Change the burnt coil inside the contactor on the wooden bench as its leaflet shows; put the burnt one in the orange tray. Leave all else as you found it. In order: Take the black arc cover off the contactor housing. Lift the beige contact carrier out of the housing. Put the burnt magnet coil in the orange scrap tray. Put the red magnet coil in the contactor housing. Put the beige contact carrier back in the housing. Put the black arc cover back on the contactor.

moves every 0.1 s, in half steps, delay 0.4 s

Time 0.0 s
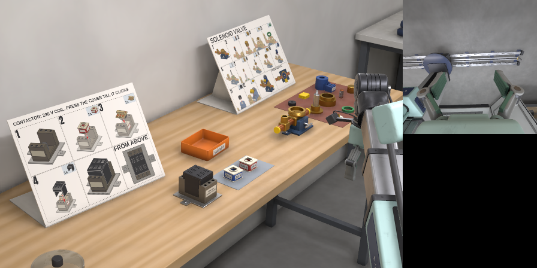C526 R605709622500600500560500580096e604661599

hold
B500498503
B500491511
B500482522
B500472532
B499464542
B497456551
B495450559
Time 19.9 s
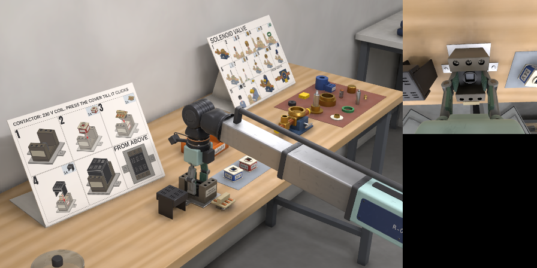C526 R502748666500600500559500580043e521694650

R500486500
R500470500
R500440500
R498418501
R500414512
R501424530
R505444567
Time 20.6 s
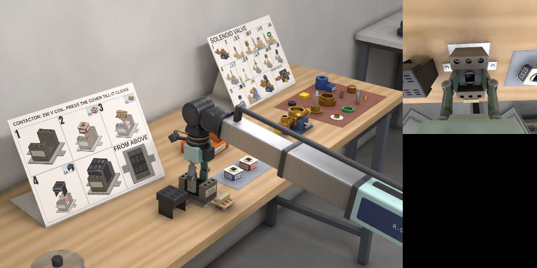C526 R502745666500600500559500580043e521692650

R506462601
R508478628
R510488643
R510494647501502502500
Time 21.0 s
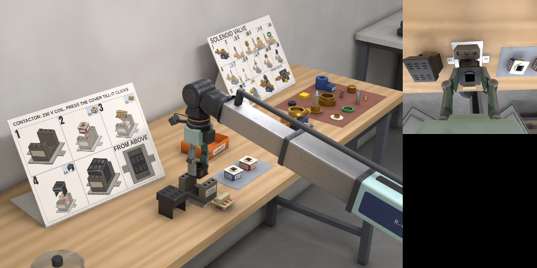C526 R502732669500600500559500580043e520681652

R511498649
R511500649
R511500649
R511502649
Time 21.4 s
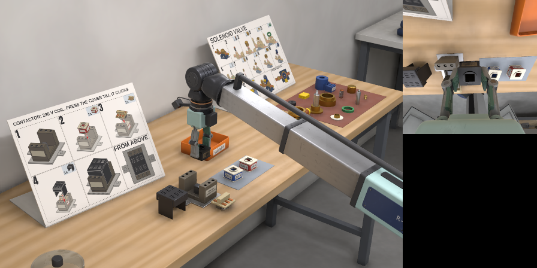C526 R503728689500600500559500580043e520676669

R512504646500502500500
R509514638
R509524625
R507530591
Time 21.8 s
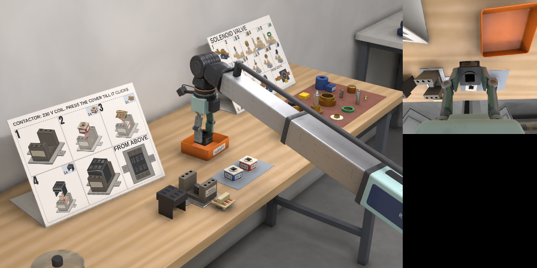C526 R505728714500600500560500580043e521676692

R506532557
R502524527
hold
hold
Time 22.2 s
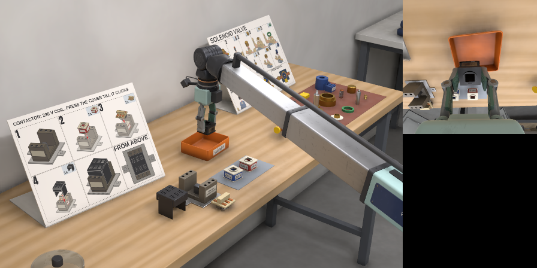C526 R507731736500600499561501579043e522677714

hold
hold
R495512496
R491528493
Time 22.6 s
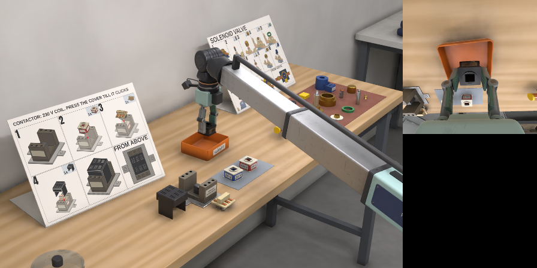C526 R507735741500600500561500579043e522681721

R490554494
R494572497
R497570499
R499554498
R499530498
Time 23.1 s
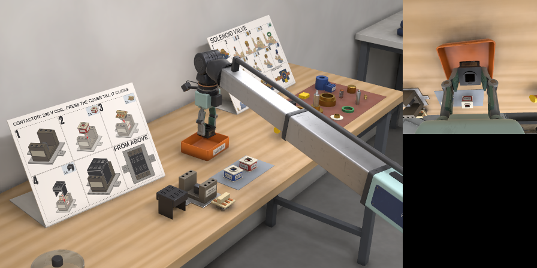C526 R506738741500600500561500579043e522683721

R502516499500500500520
hold
R500502500
hold
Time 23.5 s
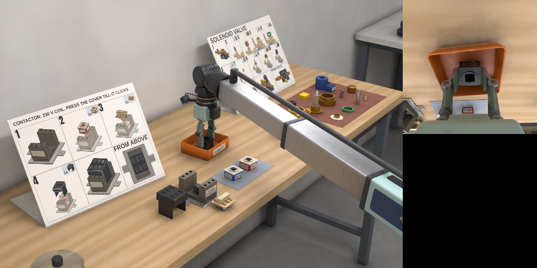C526 R506748740500600500561500579043e521693721

hold
hold
hold
hold
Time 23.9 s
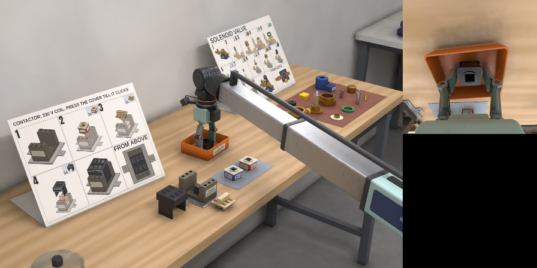C526 R506749740500600500561500579063e521695720

R500486500
R502470499
R503448498
R511434491
R532436472
R559446447
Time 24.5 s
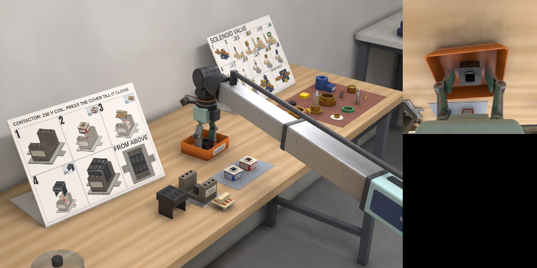C526 R506749740500600500561500579063e521694721

R584466425500502500500
R597480413
R605490406
R606500405
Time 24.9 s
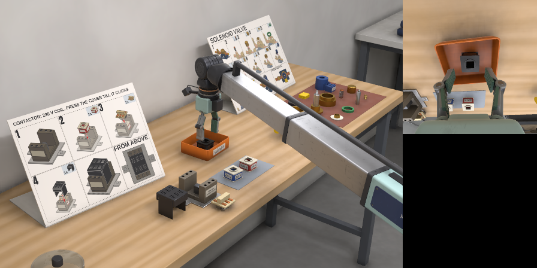C526 R509739738500600500561500579063e523686719

R602512410500502500500
R593520417
R568528439
R544530460
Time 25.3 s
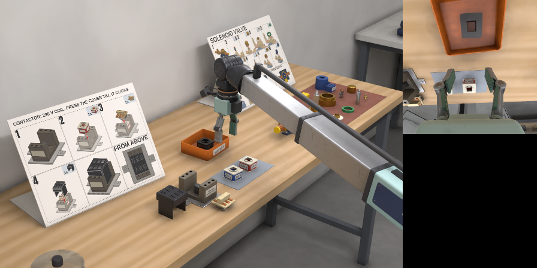C526 R524735724499600500561500579063e537682706

R521524481499500498500
hold
hold
hold
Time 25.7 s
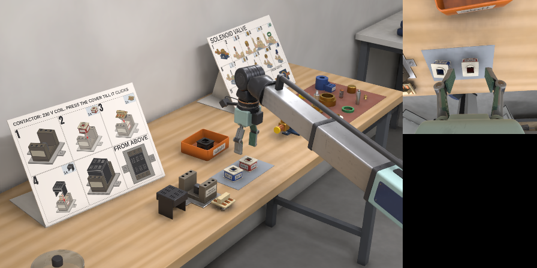C526 R538738711499600500562500578063e552685691

hold
R501510502
R499522503
R500536504500498500500
R499544503
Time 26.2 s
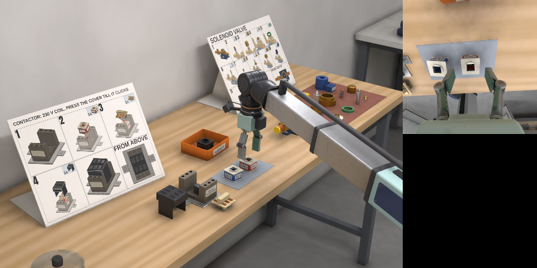C526 R540741709500600500562500578063e554687689

R499542503
R500534500
R500520500
hold
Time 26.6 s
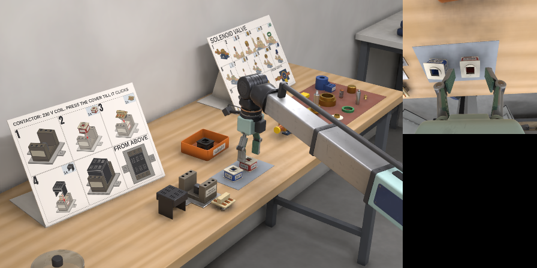C526 R540745710500600500562500579063e554690689

hold
R500500500500500500469
hold
hold
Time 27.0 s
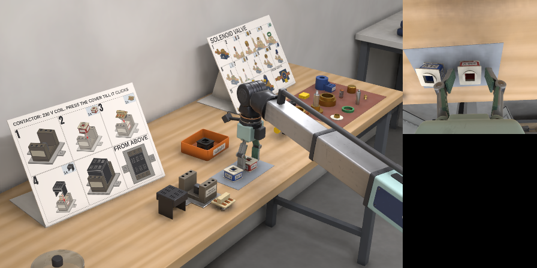C526 R540750710500600500561500579063e554695689

hold
hold
hold
hold
hold
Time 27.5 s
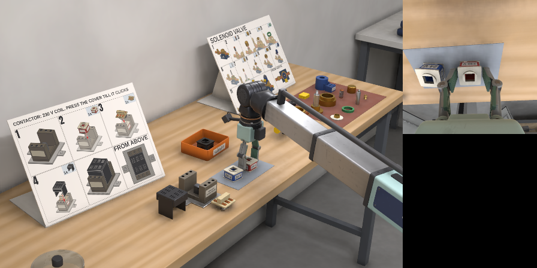C526 R540750710500600500561500579044e554695689

R500486500
R500468500
R499434498
R493408492
R477398472
R455404447
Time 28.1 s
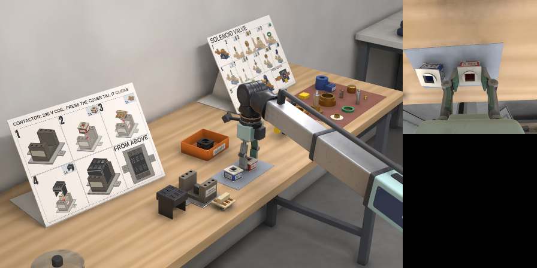C526 R540749710500600500561500579043e554695689

R432430419
R414454402500498500500
R407478393
R404490387
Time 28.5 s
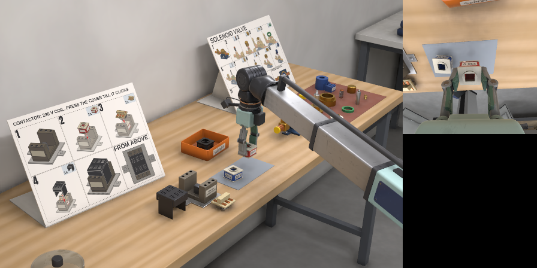C526 R538735708500600500561500579043e553684688

R403498386500498500500
R403502386
R408510391
R417518403498498501500
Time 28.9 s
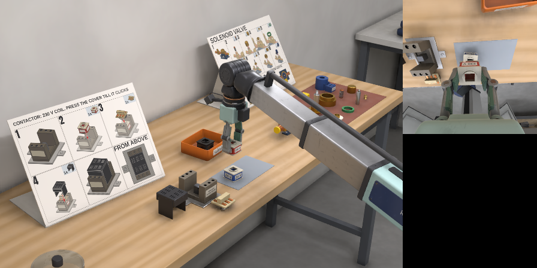C526 R524728692500600500561500579043e542676675

R439526427
R459528454
R481522479
hold
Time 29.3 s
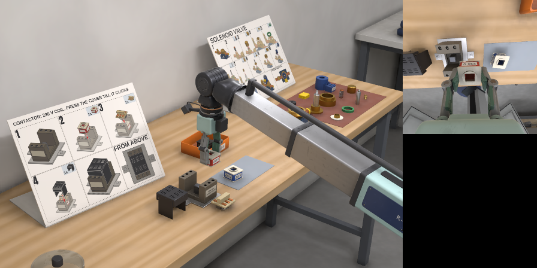C526 R509728674500600500560499580043e528676659

hold
hold
hold
R502512499
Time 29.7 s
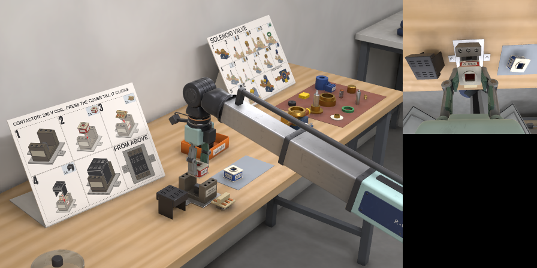C526 R502732666500600500560500580043e521680651

R502526499
R502540499
R500544500
R500542500
R500538500
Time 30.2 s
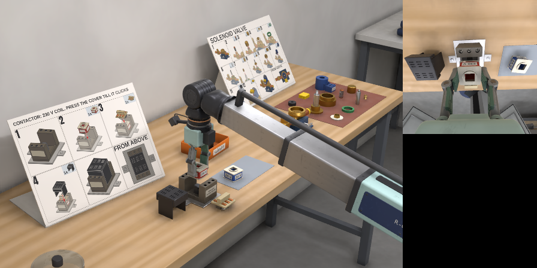C526 R502734666500600500560500580043e521681651

R500534500
R500532500
R500530500
R500526500
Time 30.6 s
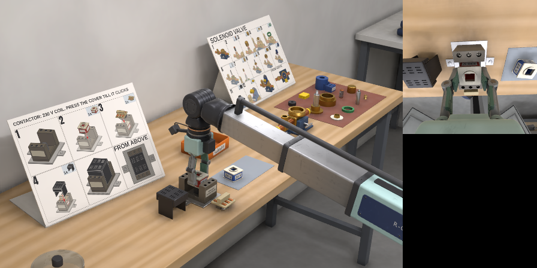C526 R502741666500600500560500580043e521687651

R500518500
hold
hold
hold
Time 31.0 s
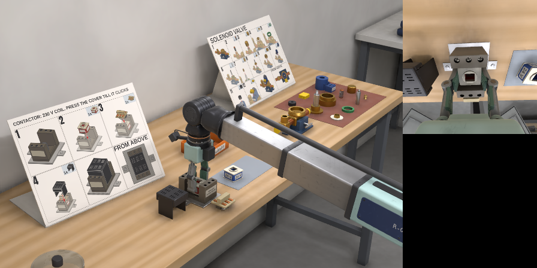C526 R502746666500600500560500580043e521692650

R500502500500500500520
hold
hold
hold
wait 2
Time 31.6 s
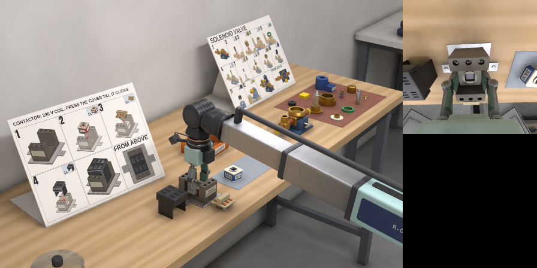C526 R502748666500600500560500580043e521694650

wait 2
R500488500
R500474500
R500448500
R503430498
R513424490
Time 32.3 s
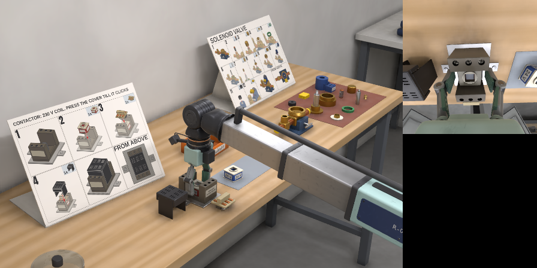C526 R502748666500600500560500580063e521694650

R531432477
R556454458
R579476442
R586504438
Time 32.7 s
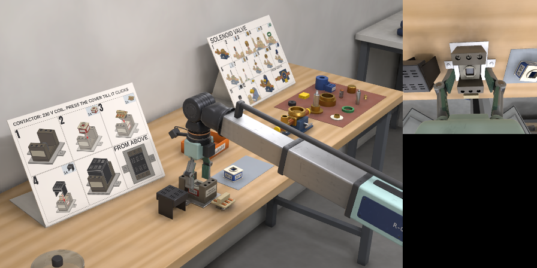C526 R502741666500600500560500580063e521688650

R578526443
R554536461
R531538477
hold
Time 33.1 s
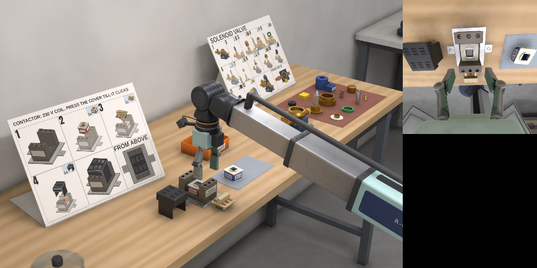C526 R509732660500600500560500580063e528680645

R503514498
hold
R500502500
hold
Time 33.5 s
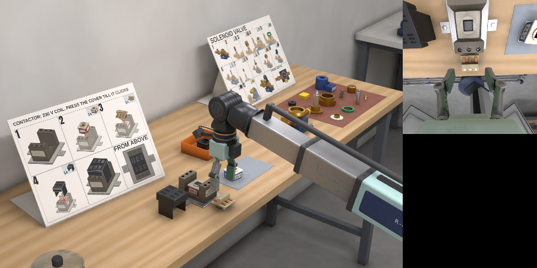C526 R520737653500600500560500580063e539685637

hold
R500510500
R500522500
R500536500
